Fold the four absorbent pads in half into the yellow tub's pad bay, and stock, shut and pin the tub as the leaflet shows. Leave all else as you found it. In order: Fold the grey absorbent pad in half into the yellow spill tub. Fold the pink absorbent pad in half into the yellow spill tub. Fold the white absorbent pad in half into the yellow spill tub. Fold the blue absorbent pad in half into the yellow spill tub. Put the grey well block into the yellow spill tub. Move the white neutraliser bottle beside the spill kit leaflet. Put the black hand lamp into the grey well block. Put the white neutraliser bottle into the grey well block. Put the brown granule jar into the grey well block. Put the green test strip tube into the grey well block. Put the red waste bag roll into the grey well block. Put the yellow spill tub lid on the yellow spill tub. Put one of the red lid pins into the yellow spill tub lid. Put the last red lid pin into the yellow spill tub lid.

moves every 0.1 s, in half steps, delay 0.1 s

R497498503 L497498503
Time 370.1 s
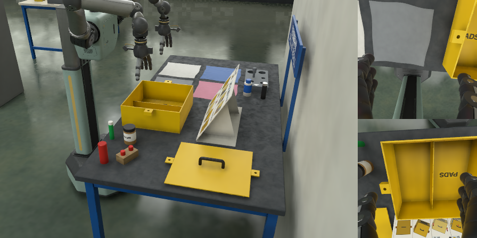C530 R457658655501600500520500598126t500425645i523574647m500574647r477574647e381571655 L480658747499600500480500402126t500576645i523426647m500426647r477426647e455573818

Rt500503500i500496500m500496500r500496500 L499502506500496500500t500496500i500504500m500504500r500504500
R499496504500498500500t500507500i500493500m500493500r500493500 L500506510500492500500t500493500i500507500m500507500r500507500
R501494506500494500500t500510500i500490500m500490500r500490500 L504512517500484500500t500490500i500510500m500510500r500510500
R500492510500490500500t500511500i500490500m500490500r500490500 L507520524500474500500t500489500i500510500m500510500r500510500e505502515
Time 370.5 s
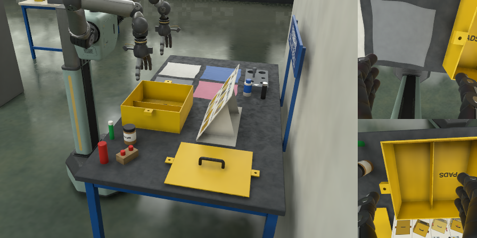C530 R457658656501600500519499598121t500429645i523568647m500568647r477568647e381571656 L480659748499600500484500401121t500571645i523432647m500432647r477432647e455574819

R501492513500488500500t500509499i500490499m500490499r500490499 L508526528500468500500t500491500i500511500m500511500r500511500e506502520
R500490510500488500500t500507499i500490499m500490499r500490499 L507526530500468500500t500492500i500511500m500511500r500511500
R500490510500488500500t500506500i500489500m500489500r500489500 L509526533498466500500t500494500i500511500m500511500r500511500
R502490511498488500500t500506500i500489500m500489500r500489500 L509528533498464498500t500494500i500511500m500511500r500511500
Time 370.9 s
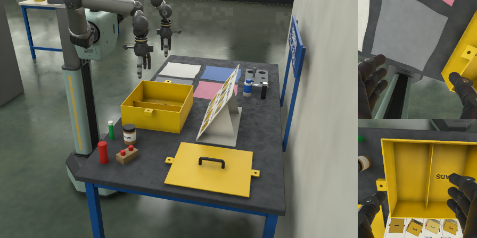C530 R457657657501600501511499599097t500440645i523555646m500555646r477555646e381570657 L482664753499600500508500400098t500560646i523445647m500445647r477445647e457575823

R501490513498488500500t500507500i500489500m500489500r500489500 L509528533500464500500t500493500i500511500m500511500r500511500
R501490513500488500500t500509500i500488500m500488500r500488500 L509528533500466500500t500492499i500511500m500511500r500511500
R500490510500488500500t500509500i500495500m500495500r500495500 L507528530500466500500t500491499i500505500m500505500r500505500
R500490510500488500500t500510500i500495500m500495500r500495500 L507528530500466500500t500491500i500505500m500505500r500505500
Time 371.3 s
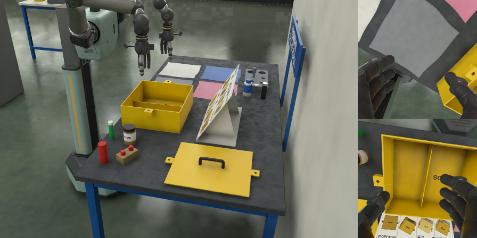C530 R458655659501600500502500600077t500447645i523542647m500542647r477542647e382569658 L485671760500600499534500406078t500553645i523458647m500458647r477458647e461579830

R502490511500488500500t500510500i500497500m500497500r500497500 L507528532500466500500t500490500i500504500m500504500r500504500
R502492511500488500500t500505500i500499500m500499500r500499500e510502500 L509528533500466498500t500495500i500500499m500500499r500500499
R500492510500488500500t500506500i500495500m500495500r500495500e509506496 L509528533500464498500t500493499i500505499m500505499r500505499
R500492510500488500500t500500499i500499500m500499500r500499500e509506496 L507528530500466500500t500500499i500501500m500501500r500501500
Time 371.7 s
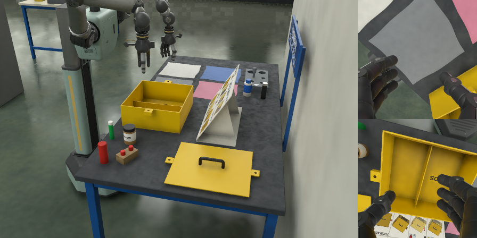C530 R458653661500600500492500600066t500456645i523539647m500539647r477539647e382568659 L487677766500600500557500418066t500544645i523460646m500460646r477460646e465584836

R502490511500488500500t500503500e510502500 L509526531500466500500t500497500
R502490511500488500500t500505500i500498500m500498500r500498500 L509528533500466500500t500495500i500502500m500502500r500502500
R501490513500488500500t500514498i500493499m500493499r500493499 L509528533500466500500t500486498i500507499m500507499r500507499
R499490512500488500500t500502500i500501500m500501500r500501500 L509528533500464500500t500499500i500501500m500501500r500501500
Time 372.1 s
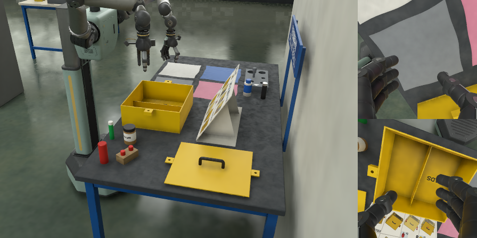C530 R459652663500600500483500599060t500459645i523537647m500537647r477537647e383568659 L489684773500600500577500436060t500540645i523463646m500463646r477463646e467589841

R500490510500488500500i500502500m500502500r500502500 L509526531500464500500t500501500i500498500m500498500r500498500
R500492510500488500500 L507526530500466500500
R502492511500488500500 L507528530500468500500
R500492510500490500500 L508526528500468498500e504516517
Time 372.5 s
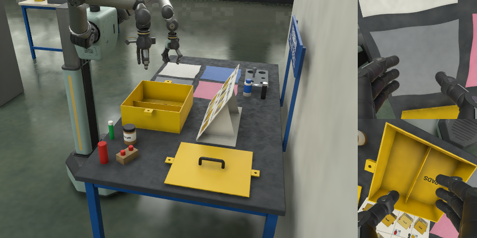C530 R459650665500600500474500597058t500461645i523537646m500537646r477537646e383567660 L492690779500600500591500458058t500539645i523463646m500463646r477463646e469594846

R500492508500492500500 L505522524500474498500e503514513
R499494506500494500500 L504514517500482500500e502510509
R499496504 L502506511500490500500
hold
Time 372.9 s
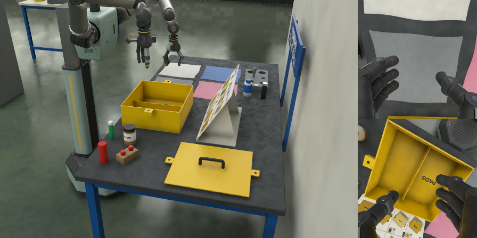C530 R460649666500600500469500595059t500461645i523537646m500537646r477537646e383566662 L493694784500600500597500475059t500539645i523463646m500463646r477463646e470597850

R498498502
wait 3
L498498502
R495496503
L497496503
hold
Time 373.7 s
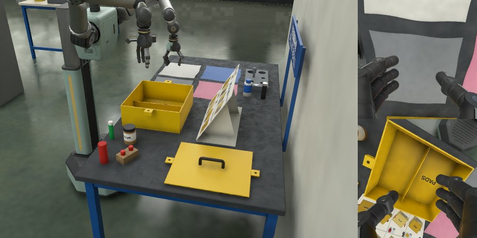C530 R460649666500600500469500595059t500461645i523537646m500537646r477537646e383566662 L493694784500600500597500475059t500539645i523463646m500463646r477463646e470597850

L498498502
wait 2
R498498502
R496496499
R493494494500504498500
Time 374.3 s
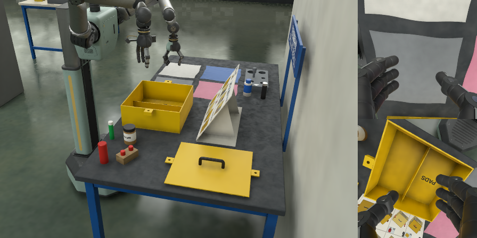C530 R460649666500600500469500595059t500461645i523537646m500537646r477537646e383566662 L493694784500600500597500475059t500539645i523463646m500463646r477463646e470597850

R492492490501506496500
R489490485501508494500
R488488481504510493500
R484488478504512491500e470508487
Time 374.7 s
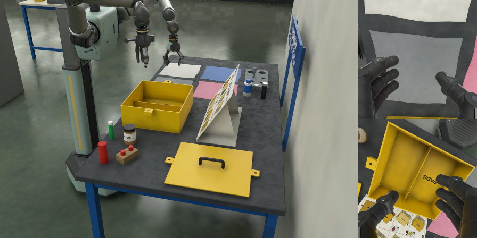C530 R458648664503600501473500596059t500461645i523537646m500537646r477537646e380567660 L493694784500600500597500475059t500539645i523463646m500463646r477463646e470597850

R483488476504514491500e466508486
R483488476506514491500e465512484
R481490473509516490500e462516479
R480492473509516490500e458522478
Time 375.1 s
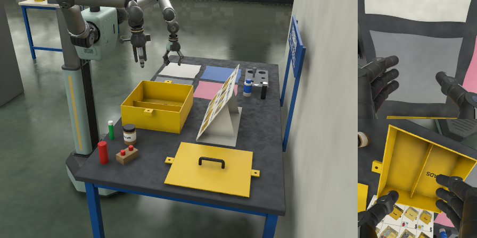C530 R455645658510599505482497598059t500461645i523537646m500537646r477537646e371569656 L493694784500600500597500475059t500539645i523463646m500463646r477463646e470597850

R477492474509518488500e454528475
R477494476511518488500e452532475
R479496477513518487500e453536473
R482502481515518487500e455542473
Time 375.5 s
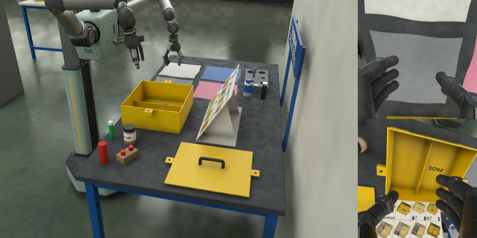C530 R451644652520597511495490599059t500461645i523537646m500537646r477537646e361575651 L493694784500600500597500475059t500539645i523463646m500463646r477463646e470597850

R485506486518518486500e457550472
R488508491518516486500e462554471
R491510496520516486500e466560470
R497512503521514488500
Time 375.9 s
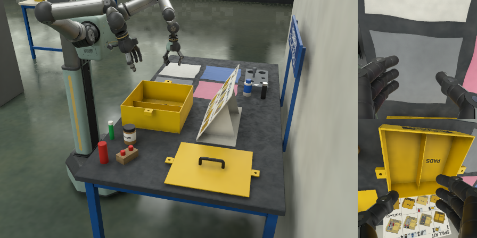C530 R448645649532593520506477597059t500461645i523537646m500537646r477537646e350587645 L493694784500600500597500475059t500539645i523463646m500463646r477463646e470597850

R504514511523510487500
R510514519523508487500
R516514528521506488500
R522512538523504489500e510574476
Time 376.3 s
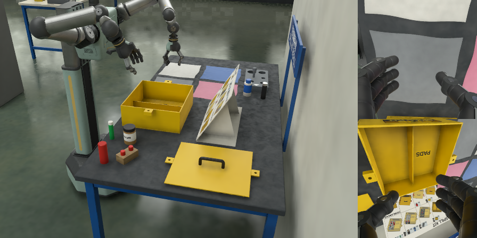C530 R450648650543584532511460591059t500461645i523537646m500537646r477537646e345602638 L493694784500600500597500475059t500539645i523463646m500463646r477463646e470597850

R530512548523498489500e520578474
R537514556523492489500e534578475
R543516565525484489500e550578477
R550516579523474487500e566578480
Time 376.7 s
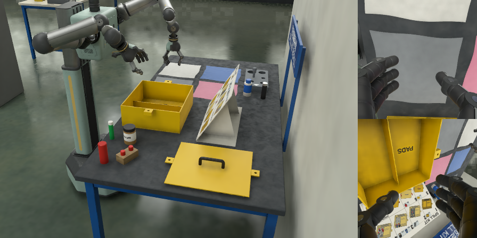C530 R456651660549574546506444583059t500461645i523537646m500537646r477537646e348618633 L493694784500600500597500475059t500539645i523463646m500463646r477463646e470597850

R553516592522468486500e581576486
R554512605517464488500e594562493
R552504614513462487500e603546497
R549498628509458486500e614534505
